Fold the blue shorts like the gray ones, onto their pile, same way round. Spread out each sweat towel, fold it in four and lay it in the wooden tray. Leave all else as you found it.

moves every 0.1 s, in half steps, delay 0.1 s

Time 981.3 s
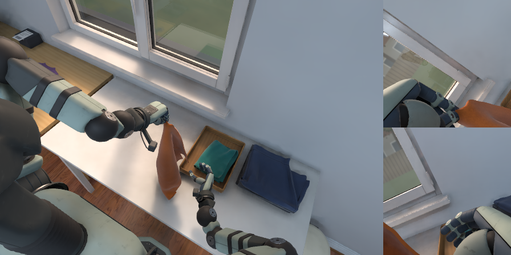C553 R516705352441526577579500561040t512513604i518565605m503565605r489566602e563657266 L484644363517594530445534424000t515458602i519450607m504468599r490461602e408572341

hold
hold
hold
hold
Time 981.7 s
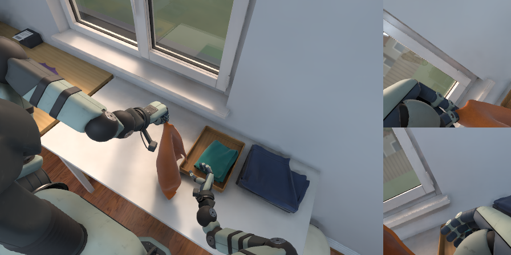C553 R516705352441526577579500561040t512513604i518565605m503565605r489566602e563657266 L484644363517594530445534424000t515458602i519450607m504468599r490461602e408572341

hold
hold
hold
hold
hold
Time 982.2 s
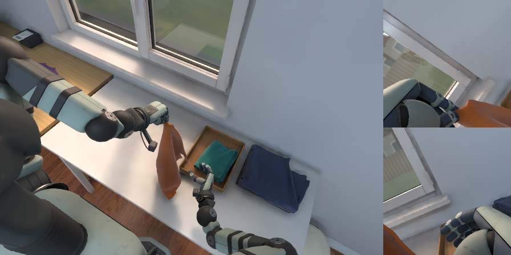C553 R516705352441526577579500561040t512513604i518565605m503565605r489566602e563657266 L484644363517594530445534424000t515458602i519450607m504468599r490461602e408572341

hold
hold
hold
hold
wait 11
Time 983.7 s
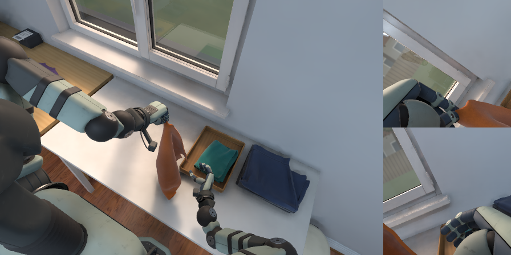C553 R516705352441526577579500561040t512513604i518565605m503565605r489566602e563657266 L484644363517594530445534424000t515458602i519450607m504468599r490461602e408572341

hold
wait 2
R493500504
R489500508t500501500
R484502516500502500500
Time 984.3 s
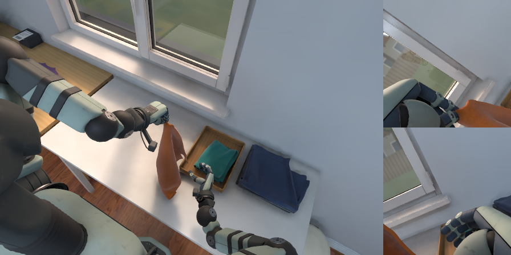C553 R516705352441526577579500561040t512513604i518565605m503565605r489566602e562657267 L484644363517594530445534424000t515458602i519450607m504468599r490461602e408572341

R479504521r500499500
R476506527501502501500
R475506528501504501500
R475504528i500499500m500499500
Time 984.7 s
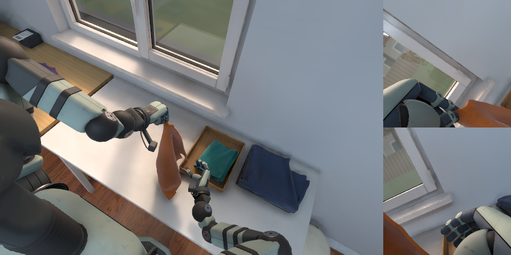C553 R512706357442525577580500560040t512514604i518565605m503565605r489566602e560660272 L484644363517594530445534424000t515458602i519450607m504468599r490461602e408572341

R473504527500502500500t500501500
R476506527501504499500t501504500i500498500
R479504524t500501500i500499500
R483504517500502500500
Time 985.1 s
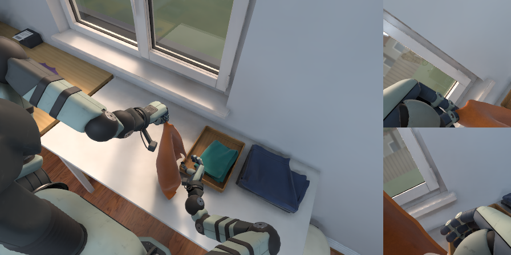C553 R507707363444525579582500558038t512514604i518564605m503565605r489565602e555663278 L484644363517594530445534424000t515458602i519450607m504468599r490461602e408572341

R489502511
R492500506
hold
hold
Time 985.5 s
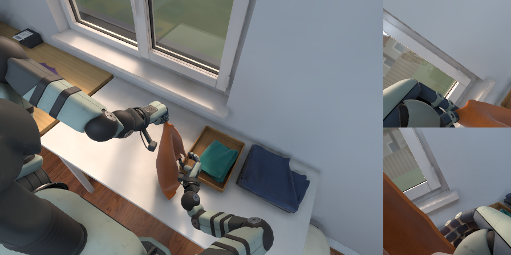C553 R504708367445525580582500557037t512515604i518564605m503565605r489565602e553664281 L484644363517594530445534424000t515458602i519450607m504468599r490461602e408572341

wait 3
R500498497
hold
hold
R499500499
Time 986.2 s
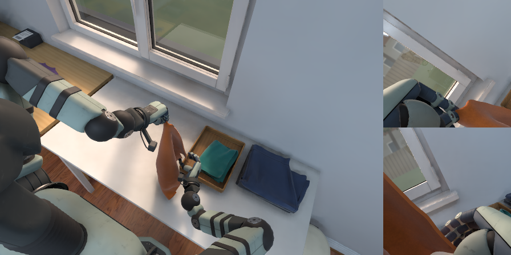C553 R505708366445525580582500557037t512515604i518564605m503565605r489565602e553664281 L484644363517594530445534424000t515458602i519450607m504468599r490461602e408572341

hold
Rt500501500i500499500m500498500r500498500
R499494499t500504500i500496500m500495500r500495500
R500492497i500494500m500494500r500493500
R501490496t500504500i500496500
R500492494t500504500i500496500m500495500r500495500
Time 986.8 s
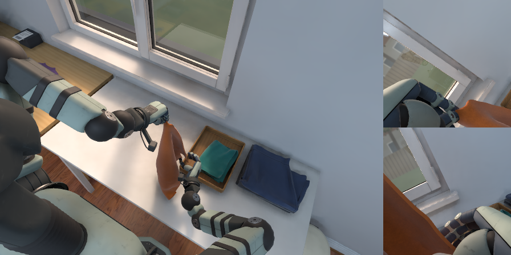C553 R505708366445525580582500557031t513517604i518561605m503561605r489561602e553664281 L484644363517594530445534424000t515458602i519450607m504468599r490461602e408572341

R499494496i500496500m500495500r500496500
Rt500503500
Rt500504500i500497500
Rt501508498i500497499m500498499r500496500
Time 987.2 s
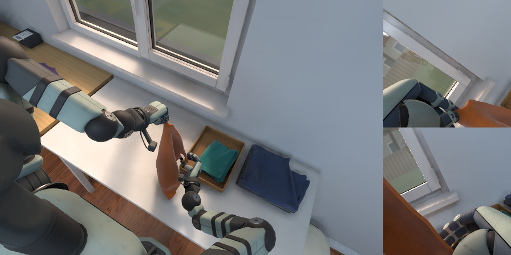C553 R505707366445525580582500557022t513521604i518556605m503555605r489556602e554663281 L484644363517594530445534424000t515458602i519450607m504468599r490461602e408572341

Rt500500501i500500501m500499500r500499500
Rt500502500i500497500m500496500r500496500
Rt499501501i500497501r500497500
Rt500505500i500495500
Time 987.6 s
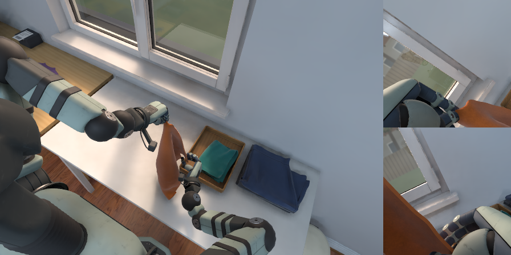C553 R505707366445525580582500557017t513524604i518554605m503553605r489553602e554663281 L484644363517594530445534424000t515458602i519450607m504468599r490461602e408572341

Rt501511497i500494498m500498499
Rt503526489i499486494m501493497
Rt500499500i500499500m500501500
Rt500502500i500498500m500499500r500496500
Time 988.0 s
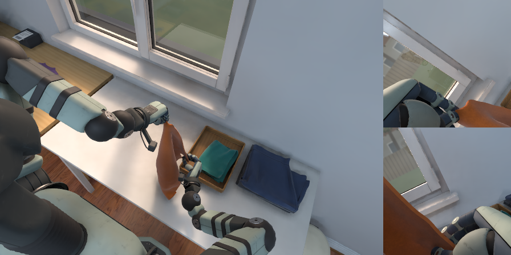C553 R505707366445525580582500557001t514534602i517547604m503549604r489551602e554663281 L484644363517594530445534424000t515458602i519450607m504468599r490461602e408572341

Rt501508497i500494498m500499500r500494500
Rt502518492i500489495m500495498
Rt504529483i499481491m501491496
Rt505533477i499478488m501490495r500498500
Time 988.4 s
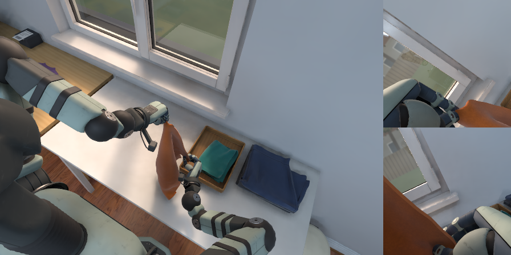C553 R505707366445525580582500557000t514535602i518547604m504547604r489546602e554663281 L484644363517594530445534424000t515458602i519450607m504468599r490461602e408572341

hold
Rt505532477i498478488m500490495r500498500
Ri499477488
Rt505532477m499489495
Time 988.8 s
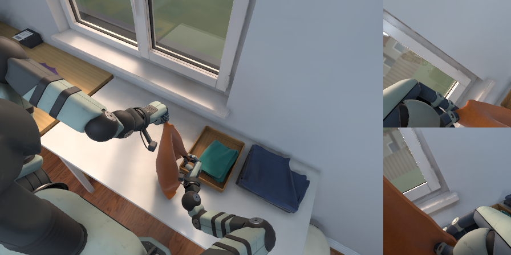C553 R505707366445525580582500557000t514537602i518546604m505546603r489544602e554663281 L484644363517594530445534424000t515458602i519450607m504468599r490461602e408572341

hold
Rt505533477i499477487m500489495r500499500
Ri499476487
Rr500498500
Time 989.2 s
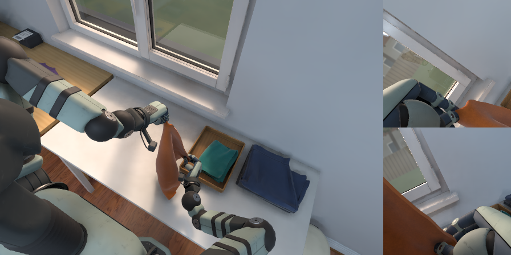C553 R505707366445525580582500557000t514538602i517546604m502544603r489542602e554663281 L484644363517594530445534424000t515458602i519450607m504468599r490461602e408572341

Rm502490495
R506492494499500496500t506533476i499475487 L497498500
R511484489496500490500 L496498501
R520476483491498483500 L492498503
R525470477489496480500t504534476i498476486 L490498504
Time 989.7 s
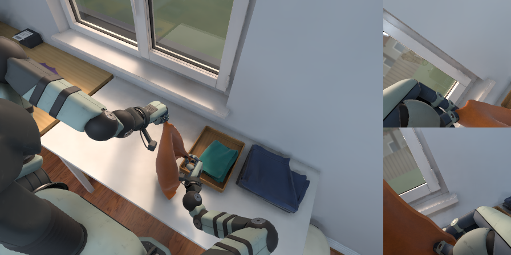C553 R506705365446528579582498557000t515538602i518545605m506544604r489541602e555661280 L484644364517594530445534424000t515458602i519450607m504468599r490461602e408572341

R531462475487496476500m498490494 L490496504500498497500
R531456475484496473500r500499500e534436463 L489496506
R531456475484496473500 L487496507
R528454475484496473500 L487498507
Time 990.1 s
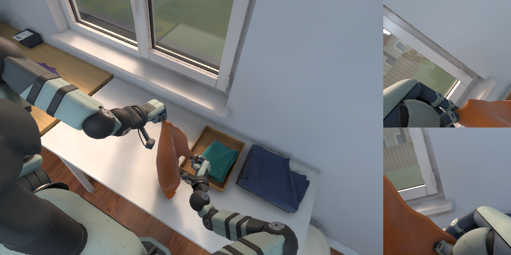C553 R513698360450544574580490560000t515538602i518545605m507544604r489541602e562649273 L482643365518594530446534423000t515458602i519450607m504468599r490461602e406572342

R525454475483494472500 L489498508
R525450477483494472500 L489498508500498500500
R523450477484496473500 L489496506
R520450477484496473500 L489496506
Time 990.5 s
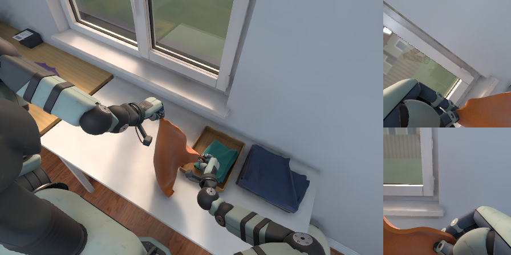C553 R520689355458562566574481564000t515538602i518545605m507544604r489540602e567633264 L480643367518594530446534423000t515458602i519450607m504468599r490461602e403573343

R518448479483494472500 L487498507
R516446482483494472500 L486498508
R513444482484496470500 L486498508
R510442482484496470500 L487496507
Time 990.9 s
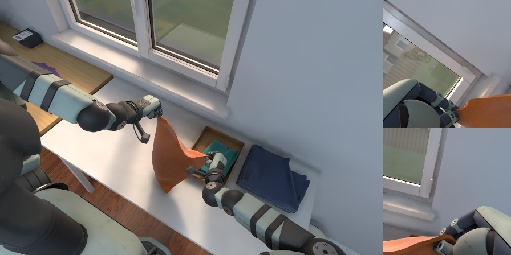C553 R525678351470576558567474569000t515538602i518545605m507544604r489540602e566616260 L478643369517594530446534423000t515458602i519450607m504468599r490461602e400574344

R507438484482496470500 L489496506499498499500
R504438484482496470500 L489498506
R501436487483496472500e452422509 L487498507
R497436489483496472500e449430506 L487498507
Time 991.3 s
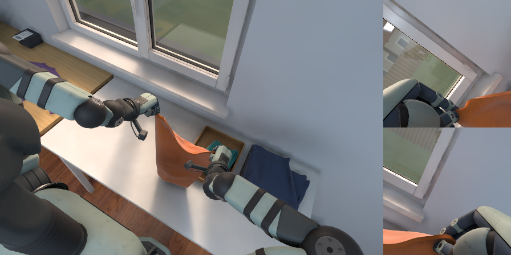C553 R527665347486587548559468574000t515538602i518545605m507544604r489540602e558596261 L476642371518594529447534422000t515458602i519450607m504468599r490461602e397574345

R494434489483498472500e446432503 L490496507
R493436490483496472500 L490498507
R492438492484496473500 L490498507
R493444493487496476500 L490498504500498500500
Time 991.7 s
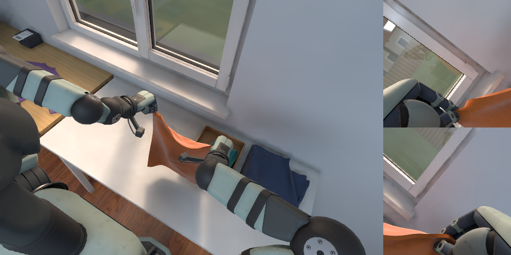C553 R527652344504593537550466580000t515538602i518545605m507544604r489540602e547582260 L474642373518594529447534422000t515458602i519450607m504468599r490461602e394576346

R493456493490498482500 L493496501
R494468494493498487500 L496496501
R497482497
hold
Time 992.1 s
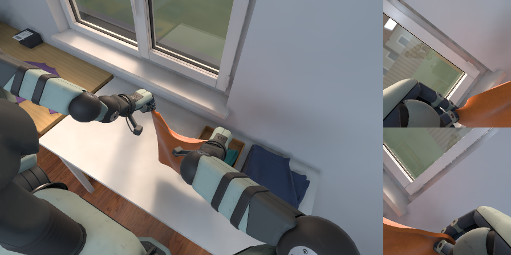C553 R527642343517594530544466583000t515538602i518545605m507544604r489540602e540575258 L473642374517594529448534422000t515458602i519450607m504468599r490461602e393576346

R500500497499500499500
hold
hold
hold
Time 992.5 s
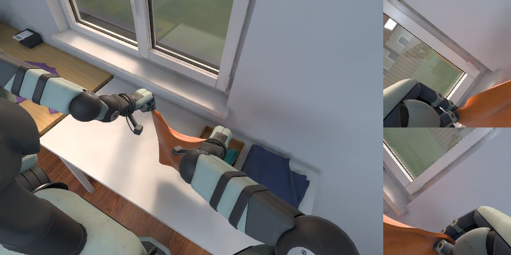C553 R527642343517594529543466584000t515539602i518545605m507544604r489540602e539575258 L473642374517594529448534422000t515458602i519450607m504468599r490461602e393576346

hold
L499498496
L501498496
hold
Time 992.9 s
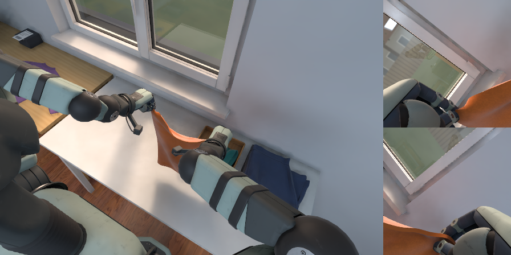C553 R527642343517594529543466584000t515539602i518545605m507544604r489540602e539575258 L473642374517594529448534422000t515458602i519450607m504468599r490461602e393576346

hold
hold
hold
hold
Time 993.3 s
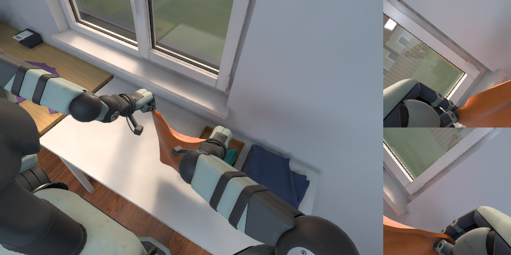C553 R527642343517594529543466584000t515539602i518545605m507544604r489540602e539575258 L473642374517594529448534422000t515458602i519450607m504468599r490461602e393576346

hold
hold
hold
hold
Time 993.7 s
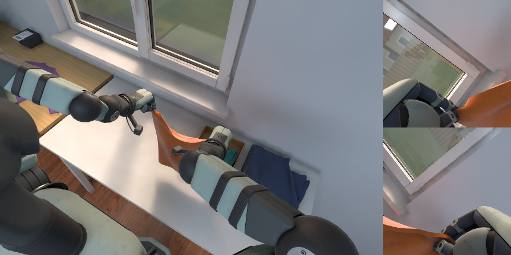C553 R527642343517594529543466584000t515539602i518545605m507544604r489540602e539575258 L473642374517594529448534422000t515458602i519450607m504468599r490461602e393576346

hold
hold
hold
hold
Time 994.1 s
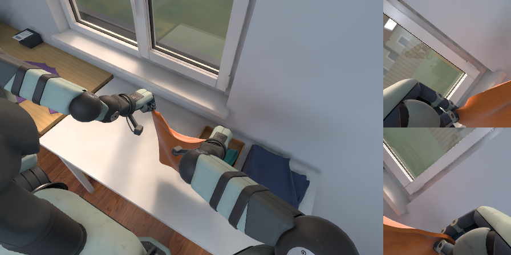C553 R527642343517594529543466584000t515539602i518545605m507544604r489540602e539575258 L473642374517594529448534422000t515458602i519450607m504468599r490461602e393576346

hold
hold
hold
hold
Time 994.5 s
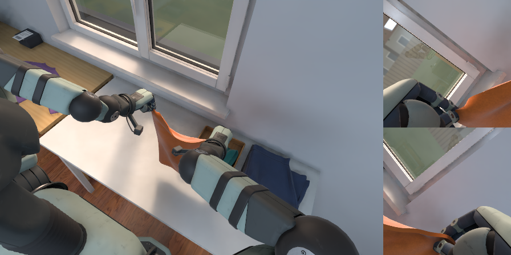C553 R527642343517594529543466584000t515539602i518545605m507544604r489540602e539575258 L473642374517594529448534422000t515458602i519450607m504468599r490461602e393576346

hold
hold
hold
hold
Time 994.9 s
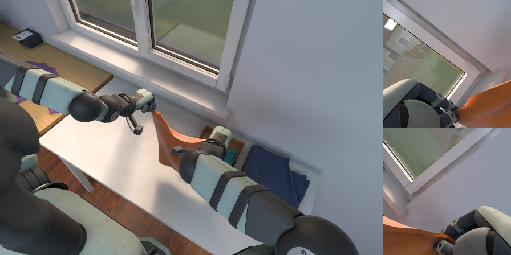C553 R527642343517594529543466584000t515539602i518545605m507544604r489540602e539575258 L473642374517594529448534422000t515458602i519450607m504468599r490461602e393576346

hold
hold
hold
hold
B501506500
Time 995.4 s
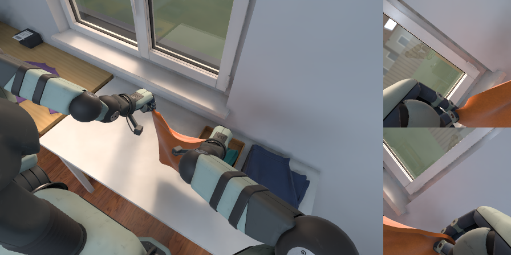C553 R527642343517594529543466584000t515539602i518545605m507544604r489540602e539575258 L473642374517594529448534422000t515458602i519450607m504468599r490461602e393576346

B502516500
B503527500
B504536500
B505545500
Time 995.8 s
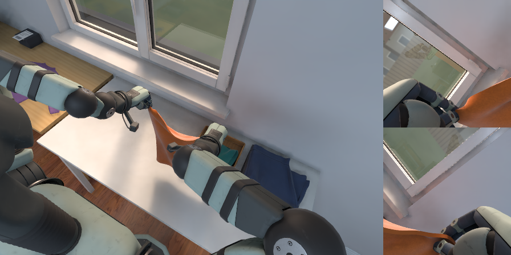C553 R522642347517594530543466583000t515539602i518545605m507544604r489540602e534574262 L468641378517594530448534422000t515458602i519450607m504468599r490461602e388576350

B506553500
B507558499
B507560499
B507560500
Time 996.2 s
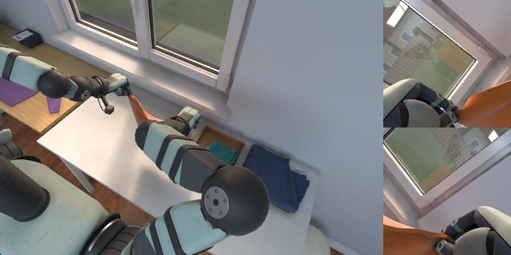C553 R501642362518594529543466584000t516539602i518546605m507544604r489540602e516574275 L448642393517594529448534422000t515458602i519450607m504468599r490461602e370576363

B506558500
L499498496 B506554500
B506549500
B505541500
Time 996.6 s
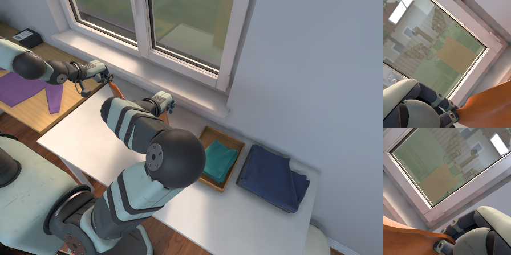C553 R481642377518594529543466584000t515539602i518546605m507544604r489540602e496575290 L427642408517594529448534422000t515458602i519450607m504468599r490461602e350576378

B504532499
B502522499
B501510500
hold
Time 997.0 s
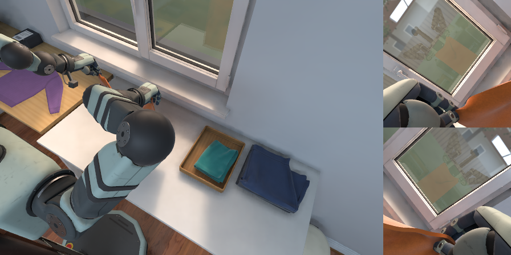C553 R471642385518594529543466584000t515539602i518545605m507544604r489540602e485575299 L418642416518594529448534422000t515458602i519450607m504468599r490461602e339576387

hold
hold
hold
hold
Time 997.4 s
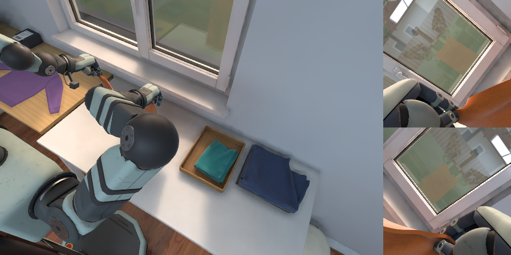C553 R473642384517594529543466583000t515539602i518545605m507544604r489540602e484575299 L419641415517594530448534422000t515458602i519450607m504468599r490461602e338576387

hold
R507498507 L504498507
R520498514501500499500 L516496516501500499500
R531500525504500499500 L528498528504500499500
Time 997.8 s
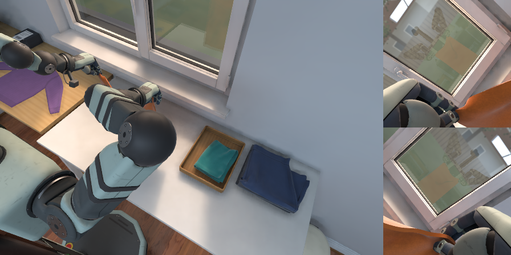C553 R473642386518594529543466583000t515539602i518545605m507544604r489540602e484575300 L419641417518594529448534422000t515458602i519450607m504468599r490461602e338576388

R540502537 L534500540504500499500
R545504545503500497500 L538500549503500497500
R547504549504500496500 L541498555504500496500
R545502551506500497500 L540498554506500497500
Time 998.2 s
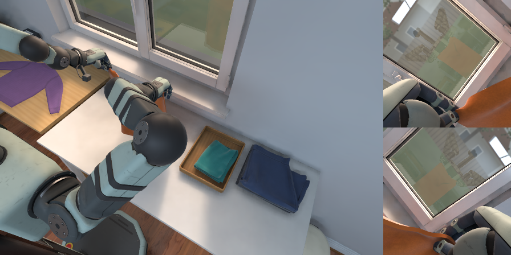C553 R482643395519593531543463583000t515539602i518545605m507544604r489540602e488579303 L427641426519593531448537423000t515458602i519450607m504468599r490461602e343579391

R545502551506500497500 L540498554506500497500
R547504549506500497500 L541498552506500497500
R545504551504500496500 L541498552504500496500e533526524
R544506552504500496500 L542502554504502496500
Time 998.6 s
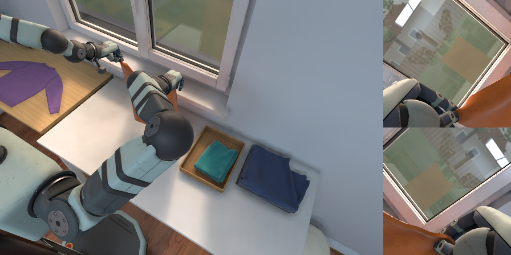C553 R492643407521591535542460581000t516538602i518545605m507544604r489540602e492584308 L436641439520591535449540424000t515458601i519450607m504468599r490461602e350582395

R541508552e513532533 L538506555
R541510552504498499500e511534534 L538508555504500499500
R544512552506498497500e506532537 L541508552506500497500
R542516551506500497500e501530541 L541510552506500497500
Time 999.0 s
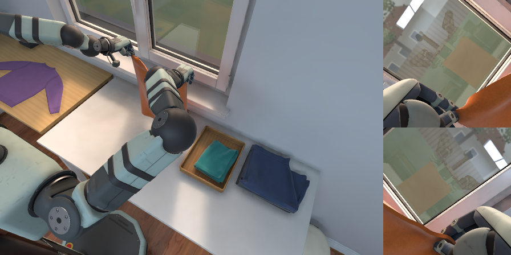C553 R502646419522590537541457581000t515538602i518545605m507544604r489540602e494590314 L446643451522590537450543425000t515458601i519450607m504468599r490461602e357587399

R541516549 L538514552504500496500
R537516548503500497500 L535514549504500496500
R531516542504500496500 L530514544
R523512534 L523510534
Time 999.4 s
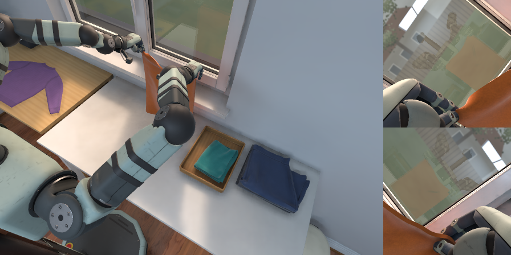C553 R511650430524589539540455580000t515538602i518545605m507544604r489540602e493595323 L455646463523589539451546426000t515458601i519450607m504468599r490461602e366594402

R517506523 L516506521503500497500
R507500510 L507502507
L500498500
R496496496503500500500
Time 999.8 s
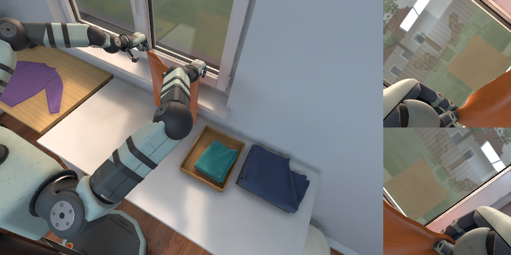C553 R515651435524589540540454579000t515538602i518545605m507544604r489540602e492599327 L458648467524588540451547427000t515458601i519450607m504468599r490461602e371597403

hold
hold
hold
hold
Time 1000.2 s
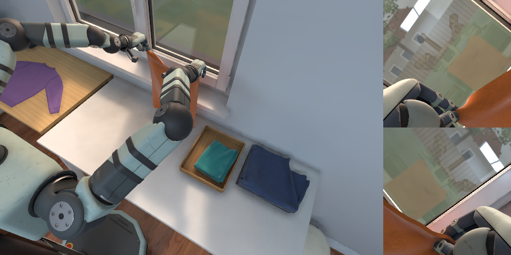C553 R514651435524588541540453578000t515538602i518545605m507544604r489540602e493599327 L458648467524588540451547427000t515458601i519450607m504468599r490461602e371597403

hold
R497498497
hold
hold
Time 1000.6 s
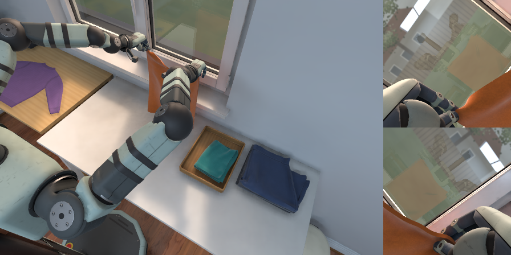C553 R514651435524588541540453579000t515538602i518545605m507544604r489540602e493599327 L458648467524588540451547427000t515458601i519450607m504468599r490461602e371597403

hold
hold
hold
hold
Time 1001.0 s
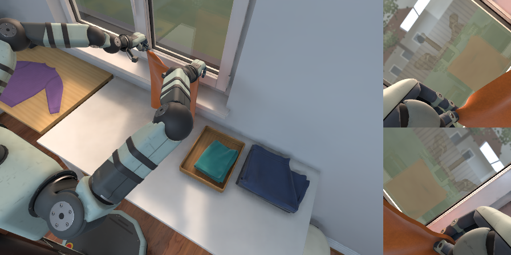C553 R514651435524588541540453578000t515538602i518545605m507544604r489540602e493599327 L458648467524588540451547427000t515458601i519450607m504468599r490461602e371597403

hold
hold
hold
hold
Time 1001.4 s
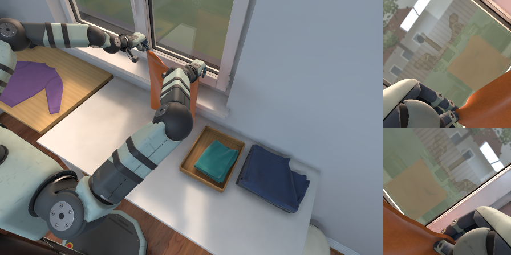C553 R514651435524588541540453579000t515538602i518545605m507544604r489540602e493599327 L458648467524588540451547427000t515458601i519450607m504468599r490461602e371597403

hold
hold
hold
hold
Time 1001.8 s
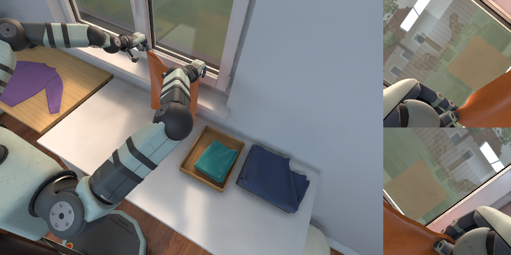C553 R514651435524588541540453579000t515538602i518545605m507544604r489540602e493599327 L458648467524588540451547427000t515458601i519450607m504468599r490461602e371597403

hold
hold
hold
hold
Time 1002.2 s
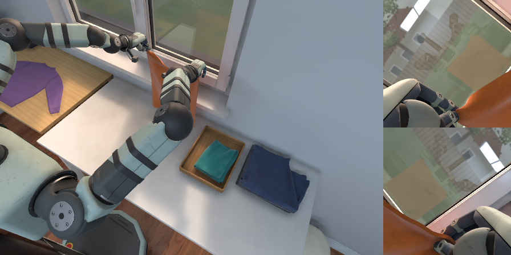C553 R514651435524588541540453579000t515538602i518545605m507544604r489540602e493599327 L458648467524588540451547427000t515458601i519450607m504468599r490461602e371597403

hold
hold
hold
hold
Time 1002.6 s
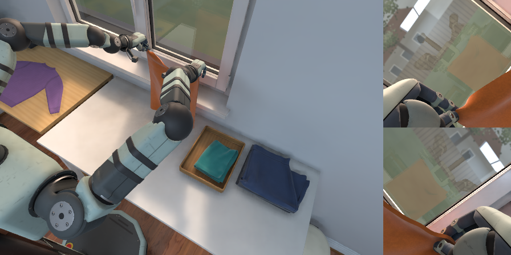C553 R514651435524588541540453579000t515538602i518545605m507544604r489540602e493599327 L458648467524588540451547427000t515458601i519450607m504468599r490461602e371597403

hold
hold
hold
hold
